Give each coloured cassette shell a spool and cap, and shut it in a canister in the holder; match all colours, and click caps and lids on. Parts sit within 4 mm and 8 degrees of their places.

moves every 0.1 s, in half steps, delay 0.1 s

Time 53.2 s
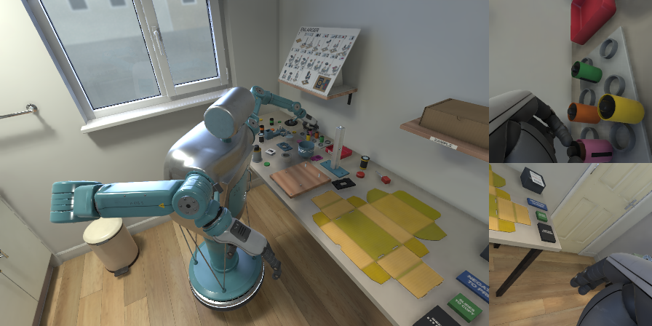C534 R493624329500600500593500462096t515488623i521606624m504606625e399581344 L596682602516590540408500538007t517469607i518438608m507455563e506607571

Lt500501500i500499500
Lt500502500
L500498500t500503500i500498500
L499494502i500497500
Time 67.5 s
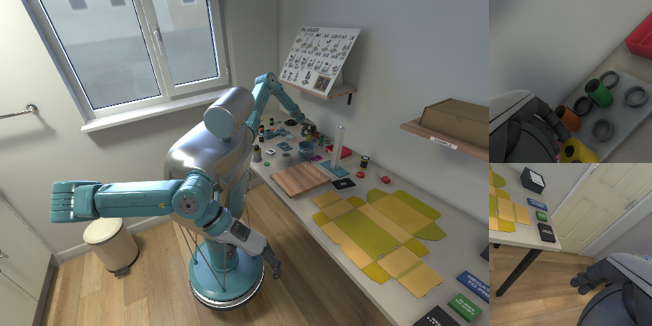C534 R493624329500600500593500462096t515488623i521606624m504606625e398581344 L589685587501600500408501461013t518473607i518434608m506457574e520586559

Lt500496498i501505498m500500497
Lt500494497i501506497
Lm500500497
Lt501493498i501507498m500500497
Lm500500497
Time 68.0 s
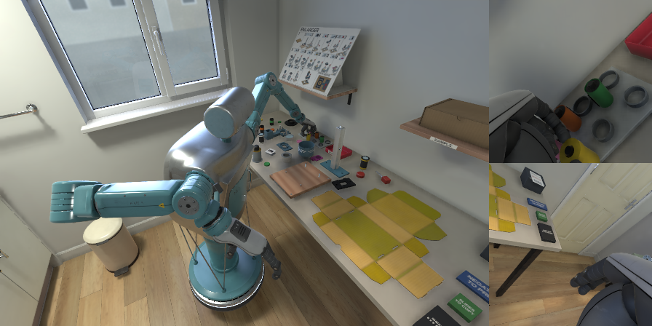C534 R493624329500600500593500462096t515488623i521606624m504606625e398581344 L589685587501600500408501461012t517473606i517434607m506457571e521586559

Lm500500497
Lm500500497
hold
Lm500500497
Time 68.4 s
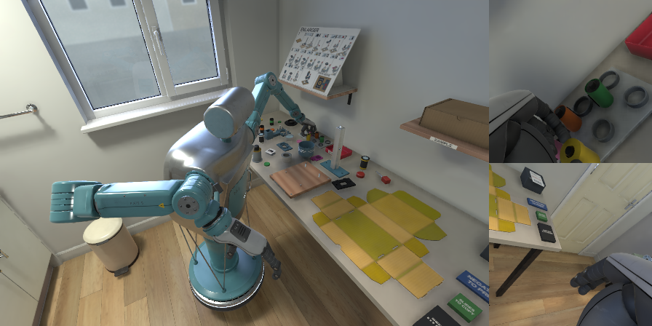C534 R493624329500600500593500462096t515488623i521606624m504606625e398581344 L589685587501600500408501461012t517473606i517435608m506457566e520586559

hold
Le495506507
Lm500499498e487508510
hold
Le483512515
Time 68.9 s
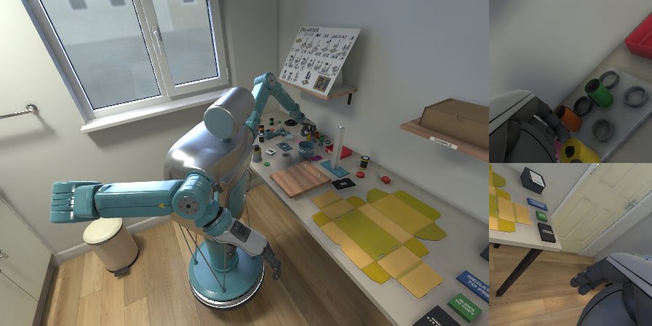C534 R493624329500600500593500462096t515488623i521606624m504606625e399581344 L589685587501600500408501461012t518473606i517434608m506456564e519586560

Le472520521
Le469524524
Le469526522
Le469530522
